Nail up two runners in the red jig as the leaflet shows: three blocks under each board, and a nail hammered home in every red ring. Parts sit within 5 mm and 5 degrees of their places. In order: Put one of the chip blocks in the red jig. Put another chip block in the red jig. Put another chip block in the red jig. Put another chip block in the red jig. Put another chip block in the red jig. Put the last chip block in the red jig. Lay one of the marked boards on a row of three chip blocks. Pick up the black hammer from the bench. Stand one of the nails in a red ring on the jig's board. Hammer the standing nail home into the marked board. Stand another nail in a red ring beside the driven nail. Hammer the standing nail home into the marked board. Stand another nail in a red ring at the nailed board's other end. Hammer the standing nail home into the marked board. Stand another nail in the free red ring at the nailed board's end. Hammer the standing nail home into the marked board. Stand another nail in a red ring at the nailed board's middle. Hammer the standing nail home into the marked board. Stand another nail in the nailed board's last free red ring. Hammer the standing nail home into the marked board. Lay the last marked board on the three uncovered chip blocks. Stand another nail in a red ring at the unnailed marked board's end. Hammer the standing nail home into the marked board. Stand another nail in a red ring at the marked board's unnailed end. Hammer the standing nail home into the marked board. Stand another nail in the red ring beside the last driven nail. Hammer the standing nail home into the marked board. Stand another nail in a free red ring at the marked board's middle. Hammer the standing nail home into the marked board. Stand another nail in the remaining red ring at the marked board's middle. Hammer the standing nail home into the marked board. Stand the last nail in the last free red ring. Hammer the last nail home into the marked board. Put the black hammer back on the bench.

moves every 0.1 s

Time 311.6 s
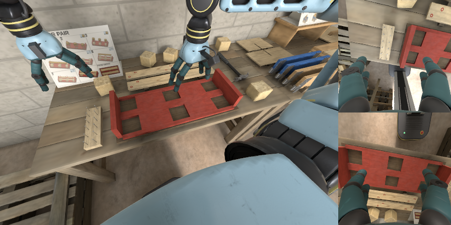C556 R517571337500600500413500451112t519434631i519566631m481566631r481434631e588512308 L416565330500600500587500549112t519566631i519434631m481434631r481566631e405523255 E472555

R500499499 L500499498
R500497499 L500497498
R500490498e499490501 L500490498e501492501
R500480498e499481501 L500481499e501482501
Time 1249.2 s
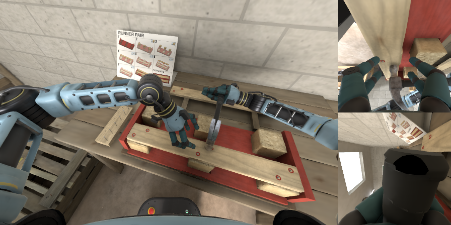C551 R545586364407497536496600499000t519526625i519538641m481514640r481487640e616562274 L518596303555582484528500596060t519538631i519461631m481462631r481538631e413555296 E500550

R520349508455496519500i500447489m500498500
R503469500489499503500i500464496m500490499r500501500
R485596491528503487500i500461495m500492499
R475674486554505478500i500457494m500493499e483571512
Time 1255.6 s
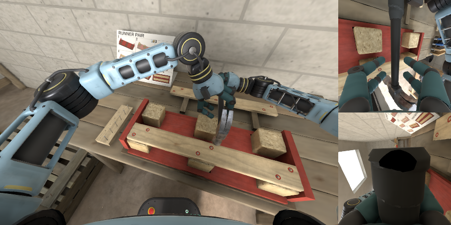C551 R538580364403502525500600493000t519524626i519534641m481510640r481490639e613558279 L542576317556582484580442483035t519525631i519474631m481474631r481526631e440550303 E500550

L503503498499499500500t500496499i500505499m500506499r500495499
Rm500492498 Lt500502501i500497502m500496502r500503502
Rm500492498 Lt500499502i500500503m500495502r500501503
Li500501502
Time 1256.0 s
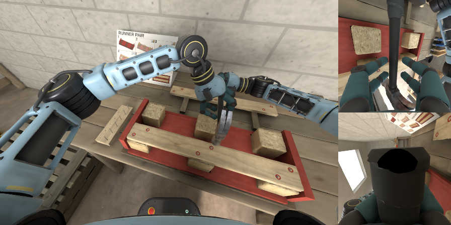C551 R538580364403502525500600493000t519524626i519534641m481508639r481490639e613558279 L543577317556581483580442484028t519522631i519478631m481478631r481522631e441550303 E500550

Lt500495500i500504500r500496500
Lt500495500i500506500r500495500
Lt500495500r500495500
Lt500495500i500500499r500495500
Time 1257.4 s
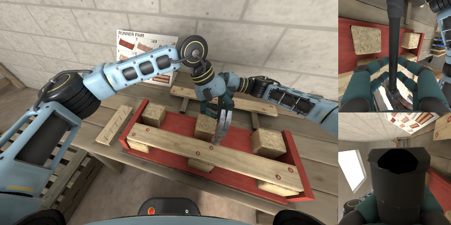C551 R538580364403502525500600493000t519524626i519534641m481513640r481490639e613558279 L543577317556581484580442484014t519513630i519482631m481481630r481512631e441550303 E500550

Rm500490498 Lt500488494i500521491m500519492r500481490
Rm500490498 Lt500499500i500499500m500499500r500499500
Rm500490498 Lt500502500i500498500m500498500r500502500
Lt500504500i500496500m500496500r500504500
Lt500511500i500491500m500491500r500513500
Rm500489498 Lt500513500i500491500m500491500r500514499
Lt500508501i500496500m500496501r500510500
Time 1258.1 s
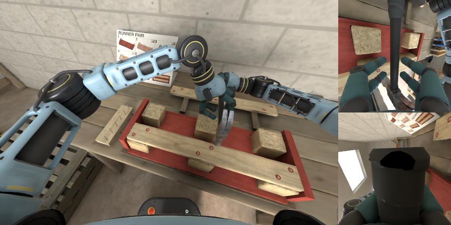C551 R538580364403502525500600493000t519524626i519534641m481513640r481490639e613558279 L543577317556581483580442484033t519523630i519474631m481473630r481522631e441550303 E500550

Lm500501501r500504500
hold
hold
Rm500489497
hold
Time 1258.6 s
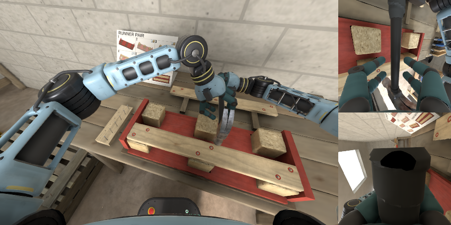C551 R538580364403502525500600493000t519524626i519534641m481512640r481490639e613558279 L543577317556581483580442484036t519526631i519473631m481474631r481526631e441550303 E500550

hold
Rm500490497 L500499499500500501500t500497499i500503499m500504499r500497499
Rm500489497 Lt500493498i500510498m500511497r500490498
Rm500491498 L501499499t500495500i500504500m500505500r500496500
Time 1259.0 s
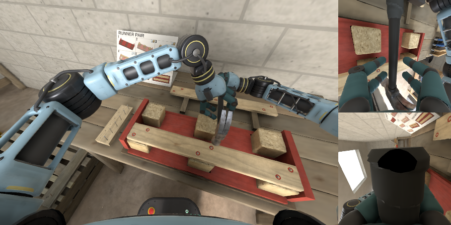C551 R538580364403502525500600493000t519524626i519534641m481508639r481490639e613558279 L543577317555582483580443484033t519524631i519475630m481476631r481525630e442550303 E500550

L500499499t500497501i500503501m500503501r500497501
Rm500493498 Lt500497501i500502501m500496501r500498501
Lt500496501i500503501r500497501
Lt500495500i500504500r500496500
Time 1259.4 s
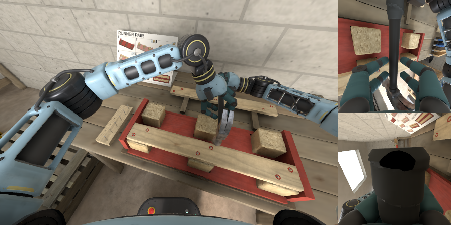C551 R538580364403502525500600493000t519524626i519534641m481507639r481490639e613558279 L543577318555582483581443484022t519518631i519480631m481478631r481519631e442550303 E500550

Rm500491498 Lt500495500i500505500r500495500
Lt500494500i500501500r500495500
Rm500492498 Lt500499500r500495500
Rm500495499 Lr500495500
Li500500499r500495500
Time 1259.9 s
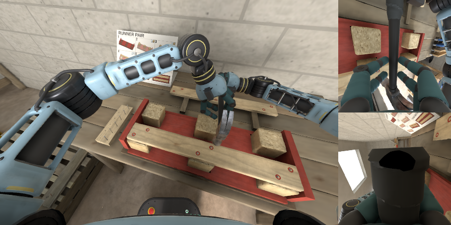C551 R538580364403502525500600493000t519524626i519534641m481508639r481490639e613558279 L543577318555582483581443484018t519514632i519481632m481476631r481514631e442550303 E500550

Rm500495499 Lt500490497i500513496m500511497r500490496
Lt500481492i500527488m500526490r500476487
Lt500475486i500539477m500536481r500466476
Lt500475485i500539476r500466476
Lt500476486r500467477
Lm500534481
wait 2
Lt500487494i500522491m500519493r500482491
Lt500499500i500499500m500499500r500499500
Lt500502500i500498500m500498500r500502500
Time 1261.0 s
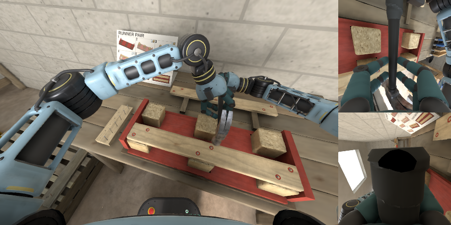C551 R538580364403502525500600493000t519524626i519534641m481511640r481490639e613558279 L543577318555582483581443484016t519512631i519480631m481479630r481511631e442550303 E500550

Lt500504500i500496500m500496500r500504500
Rm500491498 Lt500513500i500491500m500490500r500513500
Lt500515500i500491500m500489501r500515500
Lt500509500i500497500m500495501r500510500
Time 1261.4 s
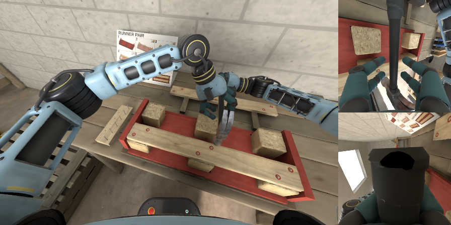C551 R538580364403502525500600493000t519524626i519534641m481511640r481490639e613558279 L543577318555582483581443484037t519526631i519472631m481470631r481524631e442550303 E500550

Lm500502500
Lm500505500
hold
hold
Rm500490498 L498501498501500500500i500502499r500499500
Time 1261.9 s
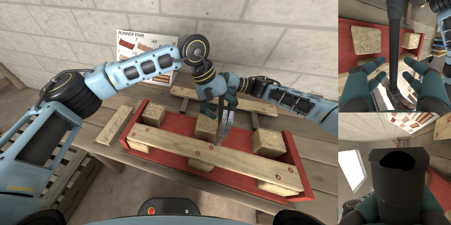C551 R538580364403502525500600493000t519524626i519534641m481511640r481490639e613558279 L543577318555582483581443484037t519527631i519473631m481474631r481526631e442550303 E500550

L498503497t500495499i500509498m500507498r500492498
L499503497501501500500t500496500i500505500m500505500r500496500
L499502498t500496500i500504500r500496500
Rm500488497 Lt500497501i500503501m500503501r500502501
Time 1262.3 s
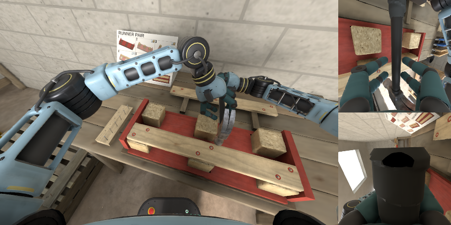C551 R538580364403502525500600493000t519524626i519534641m481511640r481490639e613558279 L543578317555582484581443483028t519523631i519479631m481478630r481521630e442550303 E500550

Lt500496501i500504501m500504501
Lt500496500i500504500m500504500
Lt500494500i500505500m500505500
Rm500492497 Lt500494500i500506500m500505500
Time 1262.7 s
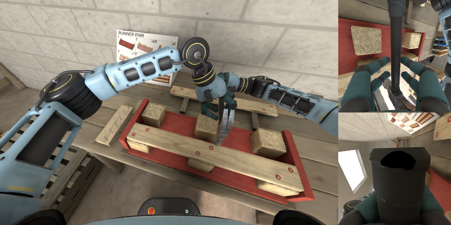C551 R538580364403502525500600493000t519524626i519534641m481508639r481490639e613558279 L543578317555582484580443483019t519518631i519483631m481483631r481523631e442550303 E500550

Lt500500499i500505500m500505500
Rm500494498 Lt500495498i500507498m500507498r500494499
Rm500493497 Lt500484493i500521490m500521490r500478492
Rm500494498 Lt500475488i500532480m500532480r500466483
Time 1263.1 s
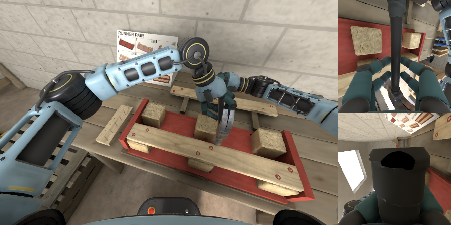C551 R538580364403502525500600492000t519524626i519534641m481506638r481490639e613558279 L543578317554582484581443483014t519517631i519487631m481486631r481518630e442550303 E500550

Lt500473485i500535476m500534477r500468481
Rm500496499 Lt500474487r500470483
Li500534477
Rm500497500 Lt500480490i500529480m500527483r500478488
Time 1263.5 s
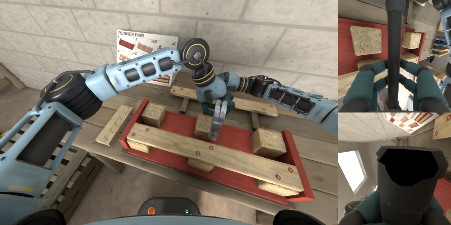C551 R538579364403503525501600490000t519524626i519534641m481504637r481490640e613557279 L543579317554582483581443483000t519506627i519496627m481497626r481507625e442550303 E500550

Lm500525483r500478487
Rm500498500 Li500527482
Rm500498500 Lt500484491i500527481r500477486
Rm500499500 Li500528481
Rm500501500 L498497499t500483491i500528480m500526482
Rm500501501 L498496500
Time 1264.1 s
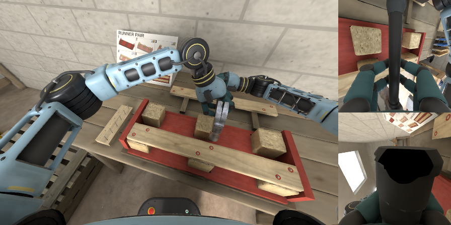C551 R538580364403503525501599490000t519524626i519534641m481508639r481490639e613557279 L543579317555582483580443483000t519505627i519496628m481497627r481507626e442550303 E500550

Rm500501501
Lt500482490i500529479m500526481r500476485
Rm499500500
Rm499500500
Lm500527481
Lt500491496i500516491m500515492r500487494
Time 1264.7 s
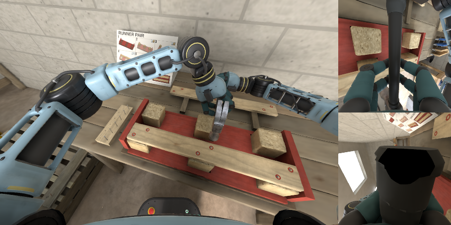C551 R538580364403503525501599490000t519524626i519534641m481515641r481490639e613557279 L543578317555582483580443483000t518505628i519495628m481497628r481507627e442550303 E500550

Lt500501500i500501500m500500499r500500499
Rm500497499 Lt500502500i500498500m500498500r500502500
Rm500496499 Lt500504500i500497500m500496500r500504500
Lt500511501i500488500m500488501r500512502
Rm500493499 Lt500516502i500483500m500481501r500514503
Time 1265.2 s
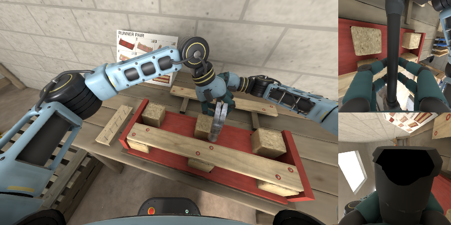C551 R538580364403503525501599490000t519524626i519534641m481513640r481490639e613557279 L543578318555582484580443483007t519511628i519487630m481488629r481512627e442550303 E500550

Rm500494499 Lt500514502i500482500m500481501r500512503
R499498499498500500500m500493499 Li500486500m500485500r500508503
R499498499498500500500m500491498 Lt500504501i500495501m500493501
Rm500490498 Li500501501m500501501r500503501
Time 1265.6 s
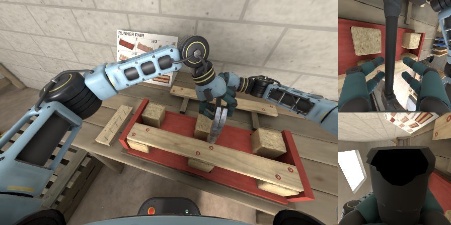C551 R538580364403503525501600492000t519524626i519534641m481516641r481490639e613558279 L543578318555582484580443483037t519524630i519470630m481470630r481524630e442550303 E500550

Rm500489498 Li500504500m500504500
Rm500489498 Lt500501500i500503500m500504500
Rm500489497 Li500502500m500503500
R498498498495500500500
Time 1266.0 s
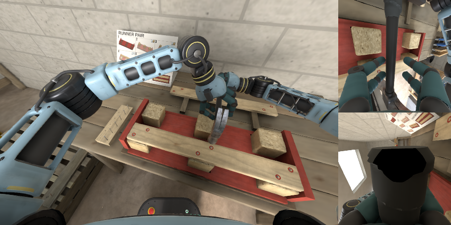C551 R538580364403502525501600493000t519524626i519534641m481513640r481490639e613558279 L543578318555582484581443483036t519526631i519473631m481473631r481526631e442550303 E500550

Rm500488497
Rm500489497
Rm500489497
hold
L499500498
L499501498
